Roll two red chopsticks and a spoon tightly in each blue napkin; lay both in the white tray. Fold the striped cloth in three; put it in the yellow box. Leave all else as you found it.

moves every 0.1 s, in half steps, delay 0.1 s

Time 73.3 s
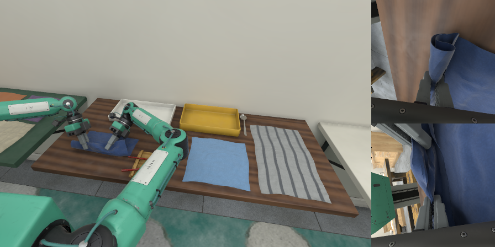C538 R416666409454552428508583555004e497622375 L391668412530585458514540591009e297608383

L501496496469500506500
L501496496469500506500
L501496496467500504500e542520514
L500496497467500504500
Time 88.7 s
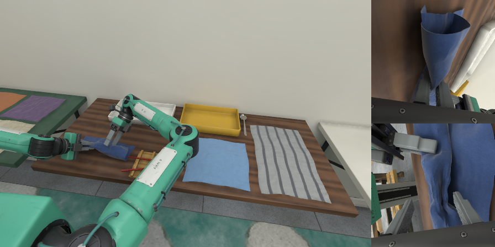C538 R421658410456570444510566574068e507613371 L398665415546560566509423564010e282611376

R507494493535500496500e530472482 L500498497500500500497
R506496494535500496500
R508498494535500496500
R507498493534500494500
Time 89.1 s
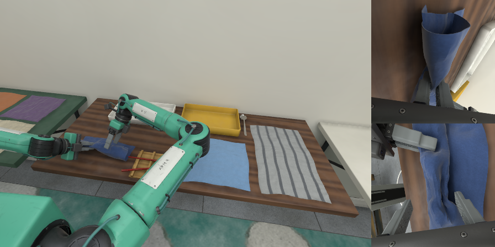C538 R422658409459584465513543589073e515606366 L398665414546560565510424564010e282611376

R507498493534500494500
R507498496535500496500
R508500494535500496500
R507498493535500493500
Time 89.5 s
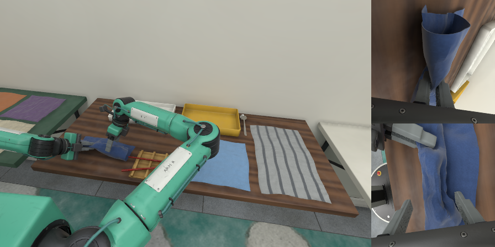C538 R424658408462592489514517598073e521601361 L398665414546560565510424564010e282611376

R507498493535500493500e520480480
R506500494535500496500e521482479
R507502493535500496500e520488480
R504500493535500496500e511490486 L500498500501500499497
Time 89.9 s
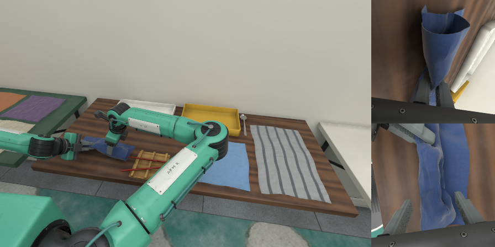C538 R425658407466593515514489598073e526597356 L398665414546560565510424564010e282611376

R500498494534500494500
R500500494534500494500 L499498499500500500497
R499500493535500496500 L500498497500500500497
R499502493537500494500 L500498497500500500497
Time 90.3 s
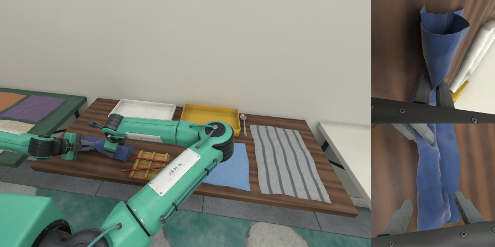C538 R426658406470587540513463592073e529595353 L397665415546560566510423564010e282611376

R500502494535500493500 L500498497500500500497
R500500494535500496500 L499498499500500500497
R500500494533500496500e501520504
R499500496520500497500 L501496499
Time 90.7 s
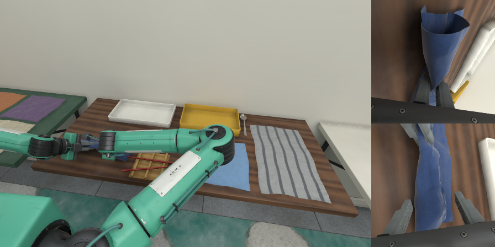C538 R426659405473574562511439578073e530599353 L397665415546560565510423564010e282611376

hold
hold
hold
R499504501
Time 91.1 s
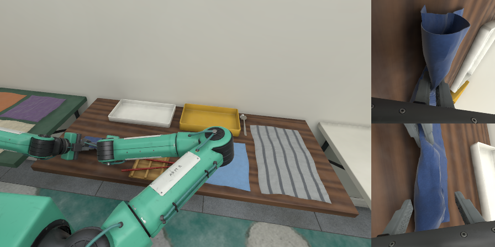C538 R425659404474568568510432573073e529600353 L398665415546560565510424564010e282611376

R497512503500500500497
R497516511 L499498499501500499497
R499516518501500501494 L499498499501500499497
R499516518 L500498497499500499497
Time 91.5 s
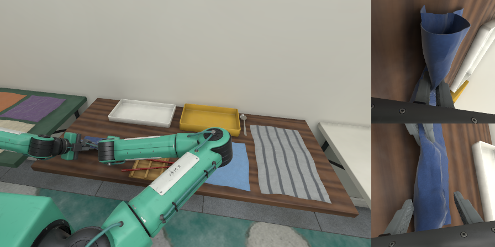C538 R425662406474568568511432572063e529602354 L397665415546560566510423563010e282611376

R499512516501500499494 L500498497499500499497
R500508511 L500498497500500500497
R501506510500500500494 L500498497500500500497
L501498499500500500497
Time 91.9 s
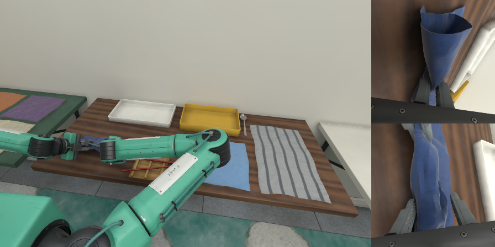C538 R425665410474568568510431572052e528604355 L397665414546560565509424564010e282611376

R501500501500500500494
hold
R499498499500500500494
R499498499
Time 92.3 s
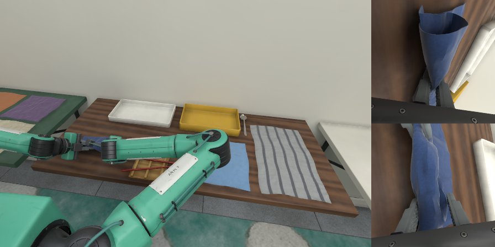C538 R425665411474568568510432572040e528605355 L398665415546560566509424564010e282611376

R500498500500500500494
hold
R499498499500500500497
hold
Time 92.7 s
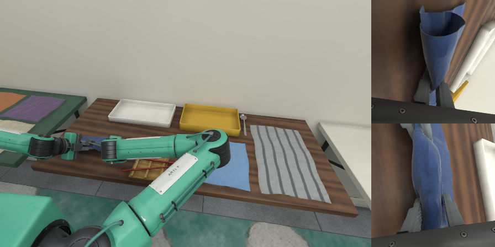C538 R425665411474568568510432572032e528605355 L398665415546560566509424564010e282611376

L500498497501502501504
hold
R501498499500500500494
hold
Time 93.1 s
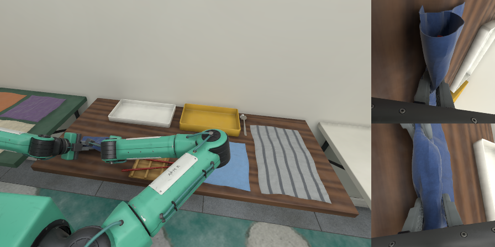C538 R425665411474568568511432572028e528605356 L398665414546560565509424564011e282611376

R499502496500500500497
hold
hold
R500498497 L499498499
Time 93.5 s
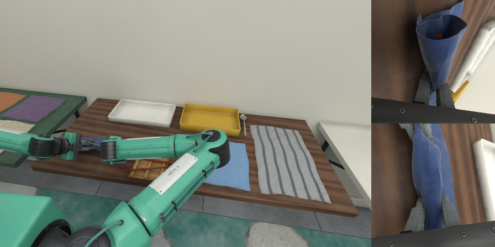C538 R425665411474568568511432572027e528605356 L398665415546560565510423564010e282611376

R500498497500500500494
hold
R501500496499500499494 L500498500500500500500
L500494500
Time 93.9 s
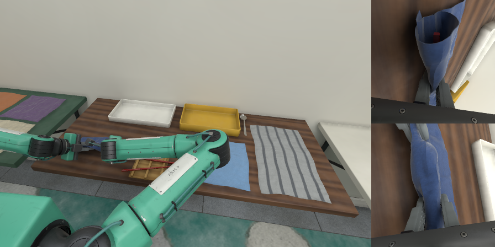C538 R425665411474568569511431572026e528605356 L398665414546560565509423564010e282612376

hold
hold
hold
L500496500501500501504
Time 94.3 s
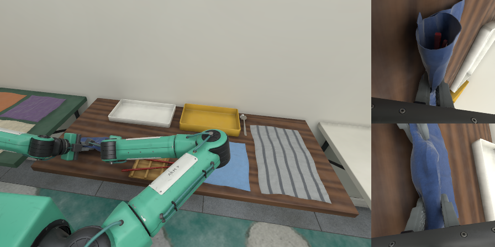C538 R425665411474568569511431572025e528605356 L398665414546560565509424564009e282612376

hold
hold
hold
hold
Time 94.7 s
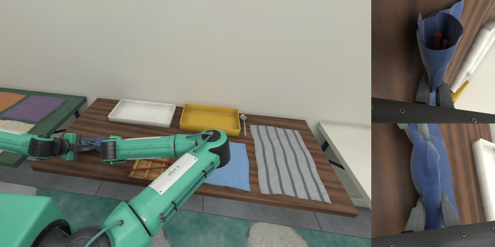C538 R425665411474568569511431572025e528605356 L398665414546560566509424564009e282612376

R499500496500498500504
R499502496
R499502496497500500500
hold
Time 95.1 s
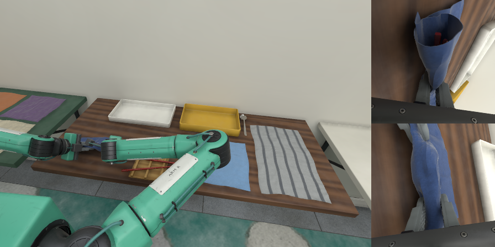C538 R425665411474567569511431571025e528605355 L398665414546560566509423564009e282612376

hold
hold
hold
hold
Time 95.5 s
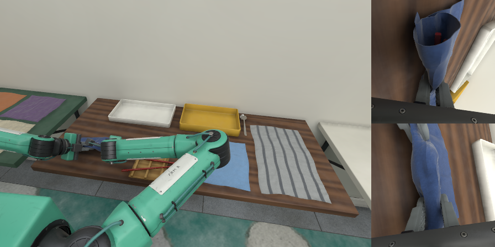C538 R425665411474568569511431572025e528605355 L398665414546560566509424564009e282611376

hold
hold
hold
hold
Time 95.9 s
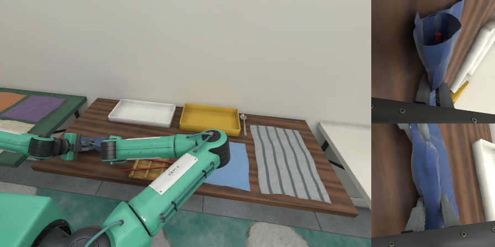C538 R425665411474568569511431572025e528605356 L398665414546560566509424564009e282611376

hold
hold
L500496500499500501500
R500502494484500501500 L499498499486500503500
R501504493469500503500 L499498499473500504500
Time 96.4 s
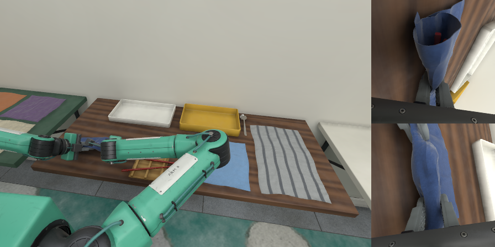C538 R425665411474568569511431572025e528605356 L398665414545561565509424564009e282611376

R501504493465498504500 L497498497469500506500
R500502492465498504500 L497498497466500506500
R500502492465500504500e492476503 L499498496466500506500e513460504
R500500492462500504500 L499496496467500507500
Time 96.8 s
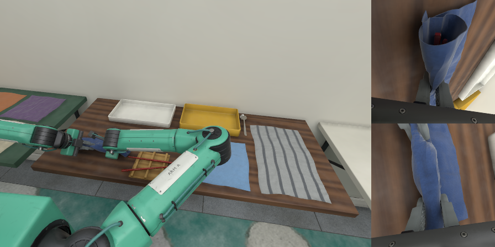C538 R425666410471581551512450586025e527601355 L397666414543576549511441580009e284604376

R500500492462500504500 L499496496467500507500
R500500492465500504500 L497498497466500506500
R499500490465498504504 L497498497467500504500
R499500490465498504500 L499498496467502504500
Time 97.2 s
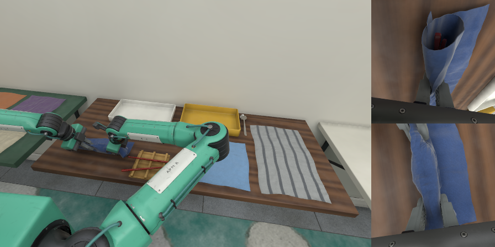C538 R425666409468590528514475596024e526598356 L397666413540587528513465593009e287599378

R499500490465500504500 L499496496466502506500
R499500490465500504500 L499496496467502507500e524502513
R499500490465498504500 L497498494466502506500
R499500490465498504500 L499498493466500506500
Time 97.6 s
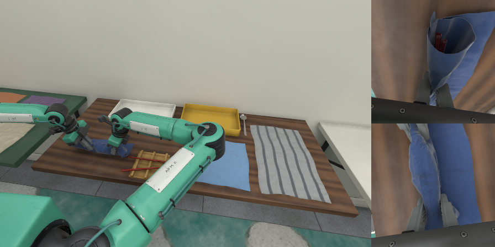C538 R425666408464593504515501599024e523601359 L397666412537593505514490598009e291600380

R500500492466498506500 L499498493466500506500
R500498492466498506500e479520518 L500496494466502506500
R499498493466500506500 L500496494467500504500
R499498493466500506500 L499496496467500504500
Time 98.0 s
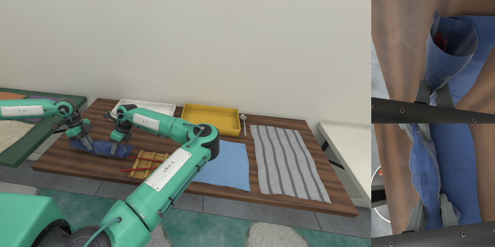C538 R425666406461590480514528595023e520605362 L397666411533592479514517598009e296603383

R499496496466498506504 L499496496467500504500
R499494493465498504500 L500496494467500504500
R499494493465498504500 L500496494467502504500
R499492493466500506500 L499496496466502506500
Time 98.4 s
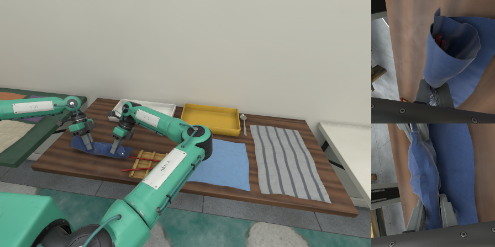C538 R424666406458580457513552584023e515610366 L397666410530585457512541590009e301607385

R499494493466500506500 L497498494466502506500
R500492494466498506504 L499496496467502504500
R500492494466498506500e469524517 L499496496467500504500e541524510
R499492493466500506500e470524516 L497496494466500506500
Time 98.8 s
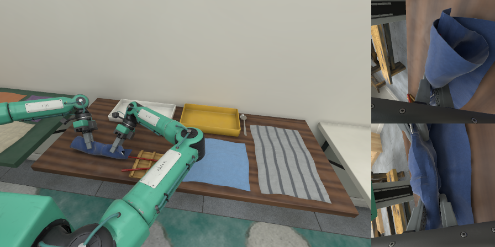C538 R424665405455564438510572568022e510615369 L397665409527572436511564576009e309612388

R499492493466500506500e469528514 L497496494466502506500
R500494494469498506500 L499496496469502503500
R501494496480498503500 L499498496482502501500
hold
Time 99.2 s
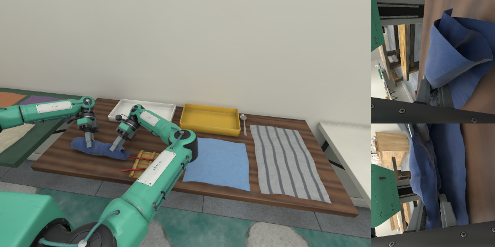C538 R424664404453545425507587548022e504620372 L397664408525554420508581558009e316617389

hold
hold
R501498499501500501504
hold
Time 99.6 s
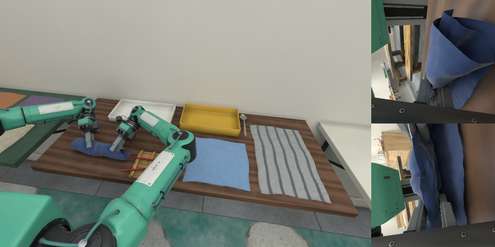C538 R424664404453543423507589545021e504621372 L397664408525552418508583555009e317618390

hold
R501496499500498500500
hold
hold
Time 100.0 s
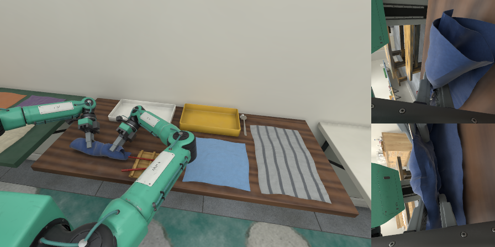C538 R424664404452543423507589545021e504621372 L397664408525552418508583555009e317618390

R501498496
hold
R501496499499500501504
R501496499
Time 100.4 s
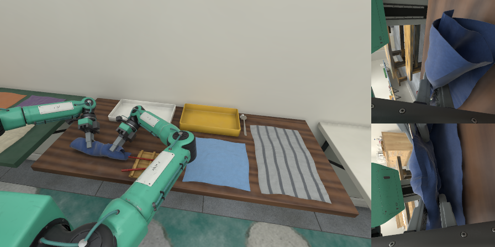C538 R424664404452543423507589545021e504621372 L397664408525552418508583555009e317618390

R501498496500498500500
R501498496
R501500499501500499504 L497500500501500501500
L497504503
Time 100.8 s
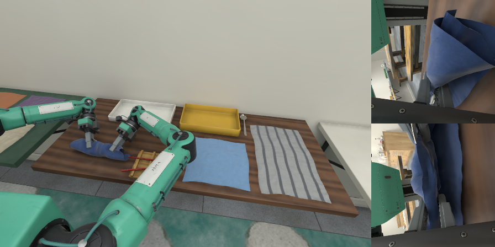C538 R424663403453542423506589545019e503621372 L397663408524552418509583555009e317618390

hold
hold
R503506503
hold
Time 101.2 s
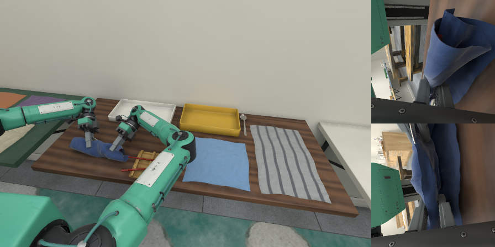C538 R424663404452543423506589545018e503621372 L397663408524551418509583555010e318618390

hold
hold
hold
hold
